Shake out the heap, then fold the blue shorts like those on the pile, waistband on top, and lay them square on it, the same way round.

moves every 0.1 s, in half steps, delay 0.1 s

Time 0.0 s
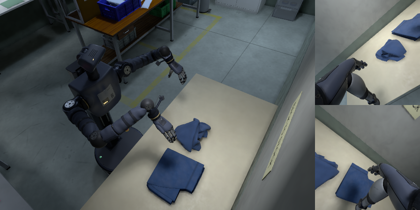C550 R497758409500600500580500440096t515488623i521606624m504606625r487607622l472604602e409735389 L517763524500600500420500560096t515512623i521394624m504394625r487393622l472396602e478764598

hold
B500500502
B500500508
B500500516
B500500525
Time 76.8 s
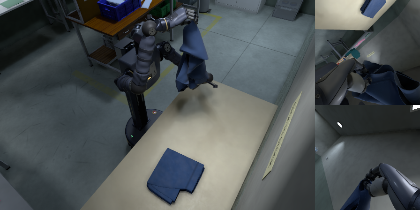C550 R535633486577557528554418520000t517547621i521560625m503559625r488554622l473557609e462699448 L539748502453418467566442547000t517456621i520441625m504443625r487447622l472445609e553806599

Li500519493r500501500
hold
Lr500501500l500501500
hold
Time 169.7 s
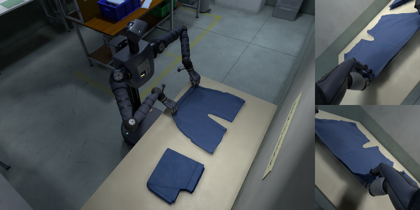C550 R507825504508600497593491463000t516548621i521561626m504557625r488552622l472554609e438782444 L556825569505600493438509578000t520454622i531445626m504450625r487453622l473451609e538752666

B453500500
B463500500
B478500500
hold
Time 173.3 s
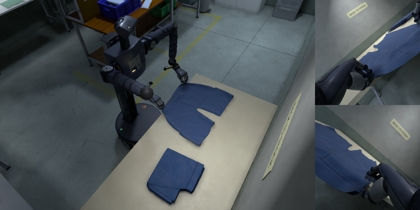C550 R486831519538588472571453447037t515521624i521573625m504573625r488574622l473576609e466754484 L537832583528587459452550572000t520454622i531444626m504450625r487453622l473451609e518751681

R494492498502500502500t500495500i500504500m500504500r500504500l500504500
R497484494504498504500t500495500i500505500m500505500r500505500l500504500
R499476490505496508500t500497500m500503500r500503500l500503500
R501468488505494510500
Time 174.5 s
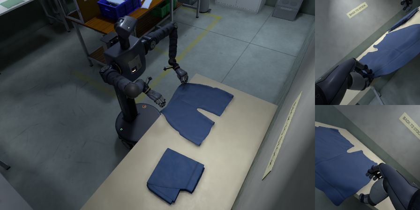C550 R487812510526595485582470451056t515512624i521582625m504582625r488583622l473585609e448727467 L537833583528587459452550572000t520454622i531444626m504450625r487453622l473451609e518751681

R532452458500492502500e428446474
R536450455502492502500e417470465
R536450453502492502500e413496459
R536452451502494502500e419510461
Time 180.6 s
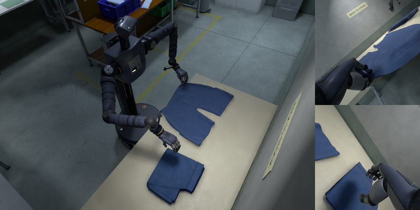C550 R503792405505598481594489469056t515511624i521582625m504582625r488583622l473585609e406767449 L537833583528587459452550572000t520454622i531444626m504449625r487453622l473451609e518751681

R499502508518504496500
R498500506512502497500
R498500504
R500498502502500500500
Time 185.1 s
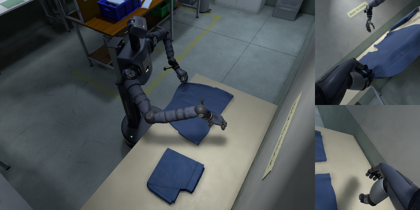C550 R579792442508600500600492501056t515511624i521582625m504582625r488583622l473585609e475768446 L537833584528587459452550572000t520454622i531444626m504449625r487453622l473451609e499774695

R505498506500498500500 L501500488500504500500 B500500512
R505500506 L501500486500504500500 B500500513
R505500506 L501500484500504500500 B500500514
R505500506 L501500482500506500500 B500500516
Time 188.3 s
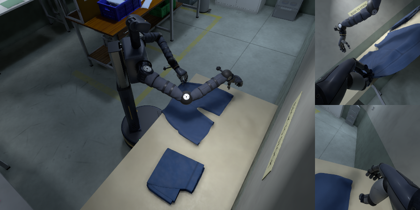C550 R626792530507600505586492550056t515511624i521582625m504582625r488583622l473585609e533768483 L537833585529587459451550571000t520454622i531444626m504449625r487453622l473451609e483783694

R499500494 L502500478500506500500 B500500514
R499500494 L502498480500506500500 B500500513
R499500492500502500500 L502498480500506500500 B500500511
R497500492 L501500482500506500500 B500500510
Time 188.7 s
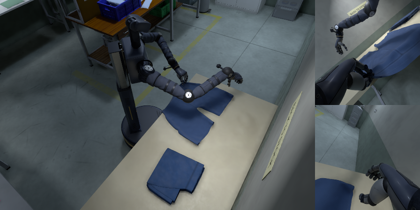C550 R627792537507600505584492553056t515511624i521582625m504582625r488583622l473585609e536768487 L537833584528587459451550571000t520454622i531444626m504449625r487453622l473451609e483783693

R497500492 L501500484 B500500508
R499500492 L501500486500504500500 B500500507
R499500490500502500500 L501500488 B500500505
R497500490 L501500490500502500500 B500500504
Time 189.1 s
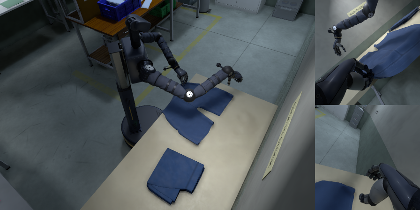C550 R628792541507600505583492555056t515511624i521582625m504582625r488583622l473585609e538768488 L537833583528587459452550572000t520454622i531444626m504449625r487453622l473451609e483782692

R497500490 L501500492500502500500
R499498492500502500500 L500498494500502500500
R499500492 L500498494
R499500492 L500500496500502500500
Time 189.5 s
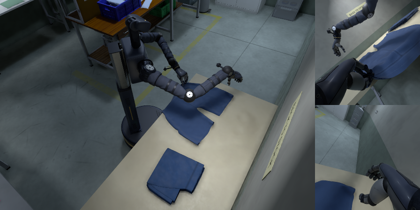C550 R628792540507600505584492554056t515511624i521582625m504582625r488583622l473585609e538768487 L537833582528587459452550572000t520454622i531444626m504449625r487453622l473451609e484782691

L500500498
hold
hold
hold
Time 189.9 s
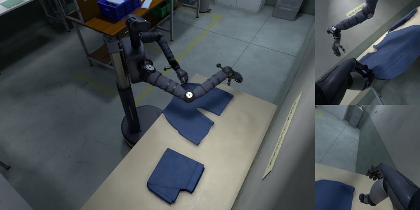C550 R627792539507600505584492554056t515511624i521582625m504582625r488583622l473585609e537768487 L538833582527587458453550573000t520454622i531444626m504449625r487453622l473451609e484781691

R500502500
R500512502500496502500 L500500500
R502526502498494502500
R504536504498492502500
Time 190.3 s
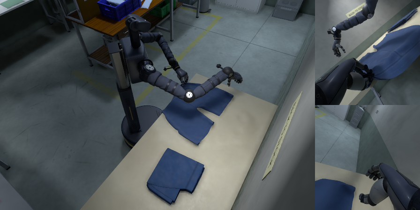C550 R627794539506600505583492555056t515511624i521582625m504582625r488583622l473585609e537768487 L537832582527587458453550573000t520454622i531444626m504449625r487453622l473451609e484781691

R504544504498492504500
R504550504498492504500
R503556506498492502500
R503558506498492502500
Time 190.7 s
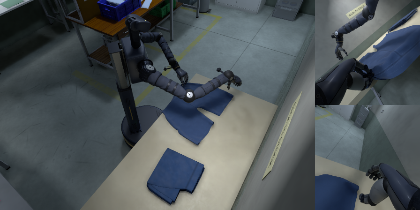C550 R628805540503600503579495561056t515511624i521582625m504582625r488583622l473585609e538771490 L538833582527587458453550573000t520454622i531444626m504449625r487453622l473451609e484781691

R506558504496492502500
R505558506496494502500
R503556506498494504500
R504552504498492504500
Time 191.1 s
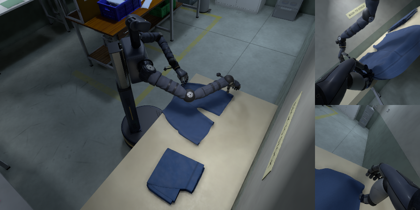C550 R629816541502600501576498564056t515511624i521582625m504582625r488583622l473585609e538775494 L538833582527587458453550573000t520454622i531444626m504449625r487453622l473451609e484781691

R504546504498492502500
R504538504498492502500
R502528502498494502500
R500514502498496500500
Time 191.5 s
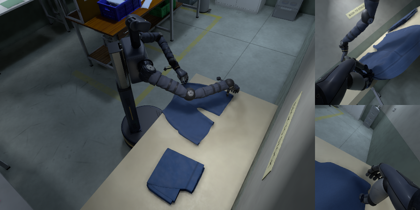C550 R630827542499600499572501570056t515511624i521582625m504582625r488583622l473585609e539778499 L538833582527587458453550573000t520454622i531444626m504449625r487453622l473451609e484781691

hold
R500500500
hold
hold
R500504502
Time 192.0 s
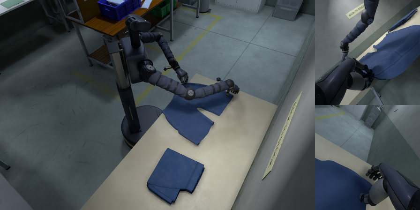C550 R630829542499600498571502570056t515511624i521582625m504582625r488583622l473585609e540778501 L538833582527587458453550573000t520454622i531444626m504449625r487453622l473451609e484781691

R500508500
R500512500500500502500
R500512500
R500510500
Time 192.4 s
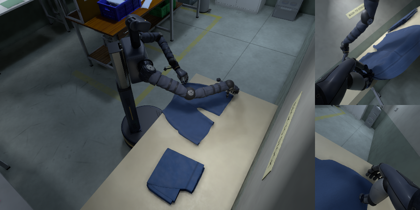C550 R630831542498600499571502570056t515511624i521582625m504582625r488583622l473585609e540778502 L538833582527587458453550573000t520454622i531444626m504449625r487453622l473451609e484781691

R500510500
R500510500
R500512500
R500512500
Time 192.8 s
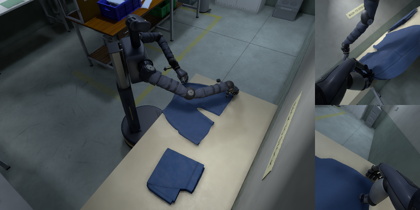C550 R630833542498600498571502570056t515511624i521582625m504582625r488583622l473585609e540779503 L538833582527587458453550573000t520454622i531444626m504449625r487453622l473451609e484781691

R500510500
R500510500
R500514500
R498518500
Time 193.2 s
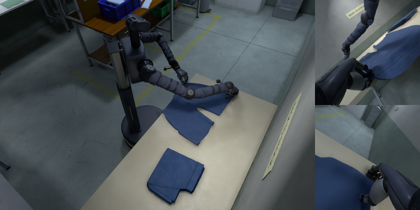C550 R630834542499600499571502570056t515511624i521582625m504582625r488583622l473585609e540779503 L537832582527587458453550573000t520454622i531444626m504449625r487453622l473451609e484781691

R500500500t501501500
Rm500501501
hold
hold
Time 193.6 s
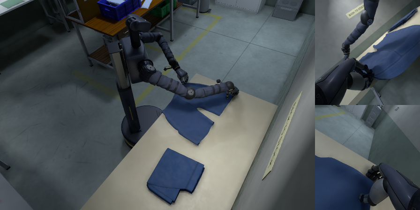C550 R631834542498600499571502570056t515511624i521582625m504582625r488583622l473585609e540779504 L538833582527587458453550573000t520454622i531444626m504449625r487453622l473451609e484781691

hold
hold
hold
hold
R498504500
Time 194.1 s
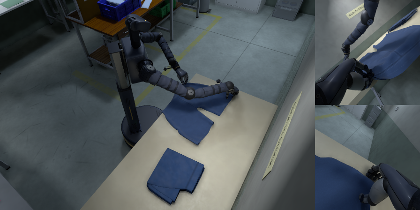C550 R630834542499600499571502570056t515511624i521582625m504582626r488583622l473585609e540779503 L538832582527587458453550573000t520454622i531444626m504449625r487453622l473451609e484781691

Rm500500499
Rt500500501
R500506500
Rt500502500i500499500r500494500l500495500
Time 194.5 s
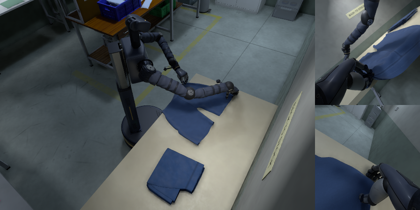C550 R630834542499600499571502570056t515511624i521582625m504582625r488583622l473585609e540780503 L537832582527587458453550573000t520454622i531444626m504449625r487453622l473451609e484781691

R498506498t500509499i500496500m500498500l500494500
Rt501517498i500491500m500496500
Rt502524496i500487499m500493500r500498500l500498500
Ri500488499m500493500r500496500l500496500
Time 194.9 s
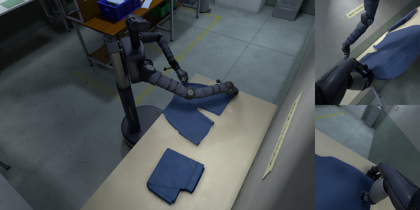C550 R630834542498600499571502570042t515522624i521577625m504580625r488577622l473579609e540780503 L537832582527587458453550573000t520454622i531444626m504449625r487453622l473451609e484781691

Rt501510498i500491499m500493500r500493500l500494500
R498504498t499501501m500495500r500492500l500492500
Rt499497501i500498500m500496500r500493500l500493500
R498504496t499496501r500495500l500495500
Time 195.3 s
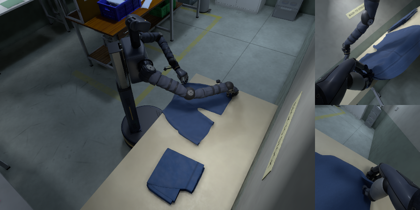C550 R630835542499600499571502570020t516534622i521568624m504572624r488570622l473572609e540780503 L537833582527587458453550573000t520454622i531444626m504449625r487453622l473451609e484781691

Rt499496501m500498500r500496500l500496500
R498506498t500500501i500498500m500498500
R498506498t500506499i500495500m500497500
Rt501513496i500491498m500495499
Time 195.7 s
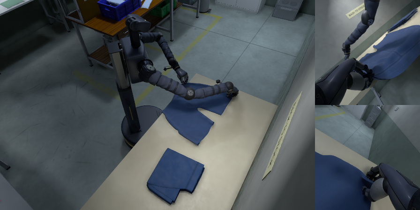C550 R630835542499600499571502570021t516533623i521567625m504569625r488565622l473567609e539780503 L537832582527587458453550573000t520454622i531444626m504449625r487453622l473451609e484781691

R498506498t502520493i499487497m500493498r500498500l500498500
R498504498t502520492i499487496m500492498r500497500l500497500
R498504498t501515494i499490497r500497500l500497500
R498504496t501514494i500489497m500495500r500497500l500497500
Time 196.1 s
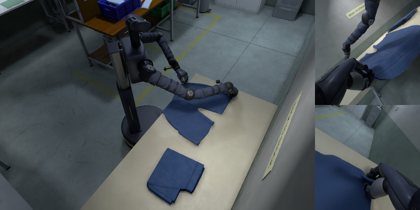C550 R629835542498600499571502570001t517545619i520560623m504561623r488563622l473565609e539780502 L537832582527587458453550573000t520454622i531444626m504449625r487453622l473451609e484781691

Rt502515493i500487496m501495499r500497500l500497500
Rt502515493m501494499r500497500l500497500
R498506496t501516492i499485495m500494498r500497499l500497500
Rm500494498l500497500
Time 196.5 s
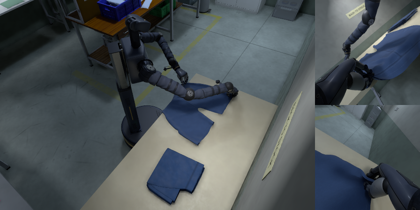C550 R629835541499600499571502570000t517546620i521560624m504560624r488559622l473561609e539780502 L537832582527587458453550573000t520454622i531444626m504449625r487453622l473451609e484781691

Rt501517492i499484495r500498500
Rm500494498r500498500
Rt502518491i500483494l500499500
R498508496t502519491m500493498r500498500l499498500
R498506496
Ri499482493m501493497
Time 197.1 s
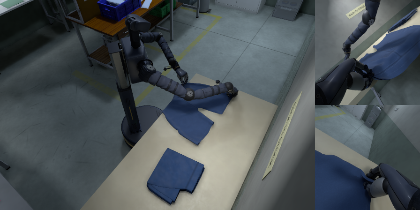C550 R629834541499600499571502570000t517546620i521560625m504558624r488556621l473558609e539780501 L537832582527587458453550573000t520454622i531444626m504449625r487453622l473451609e484781691

Rt501520490m501492497r500498500l500499500
hold
Ri498481493
Rl500499500
R498502496m500492496 L500498498502502500500
R497492494500498500500t502521489m500492496l500499500 L498490496504506502500
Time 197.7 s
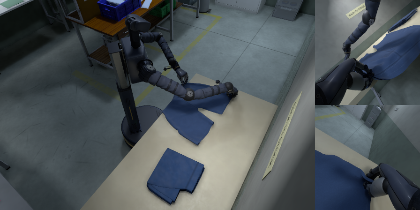C550 R629834541499600499571502570000t517546621i521560626m504558625r488553622l472556609e539780501 L537832582527587458453550573000t520454622i531444626m504449625r487453622l473451609e484781691

R497476492i499480492r500499500 L496484496506508504500
R495462492 L494480496506508504500
R493452491500498498500 L494476496506508502500
R491448491 L493472493506510502500
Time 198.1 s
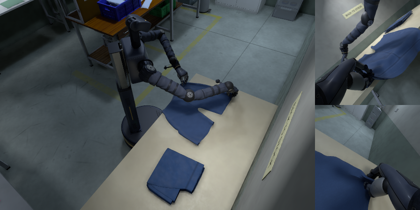C550 R628830539499600499570502571000t516546621i519560626m504557625r488553622l472555609e538780498 L537830581523589460456546577000t520454622i531444626m504449625r487453622l473451609e490773691

R491446487502498500500 L491470491508510505500
R491444487 L491470491508508505500
R491444485500498500500 L491470491506508502500
R489446487500498500500 L491470493506510502500
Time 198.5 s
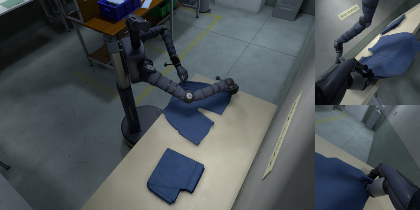C550 R626818537499600500569501572000t516546621i518560626m504557625r488552622l472555609e537776492 L535823579518591463460541582000t520454622i531444626m504450625r487453622l473451609e496761689

R487448485502498500500 L491470491508512505500
R486452481502498498500 L489470485508512505500
R482454474502498498500 L487472483508514503500
R478452472 L485470483510514503500
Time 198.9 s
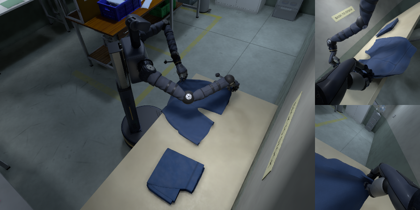C550 R623807534500600500568500573000t516546621i518560626m504557625r488552622l472555609e536773487 L532817577513593467466536587000t520454622i531444626m504450625r487453622l473451609e502746684

R476450472502498498500 L483470483510514503500
R474452470 L484470481510514503500
R475454466502498500500e483478464 L484470481508516503500
R475454466502498498500 L484472479508516503500
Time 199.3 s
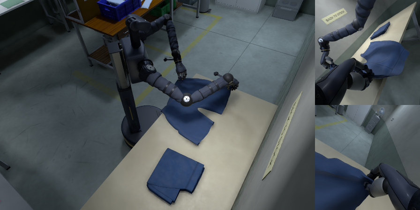C550 R618796527502600501567498574000t516546621i518560626m504557625r488552622l472555609e532770480 L529811573508596472475529592000t520454622i531444626m504450625r487453622l473451609e506729675

R475456466502498498500 L484474479510514503500
R473458466502498500500 L482474478510514503500
R471462463502498500500 L482476478508514503500
R467468459502498498500 L480482476508514501500
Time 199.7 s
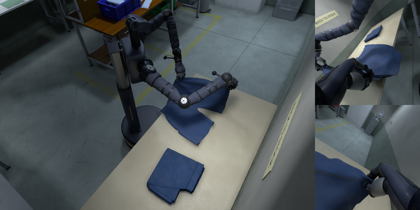C550 R612787520503600503566496575000t516546621i518560626m504557625r488552622l472555609e528766472 L525805569503597478486522596000t520454622i531444626m504450625r487453622l473451609e506712662

R464474455502498498500 L476484472508516501500
R462476449 L475484468506516500500
R460476447502498500500 L475486466506516499500
R458476446 L473486466506516500500e492474451
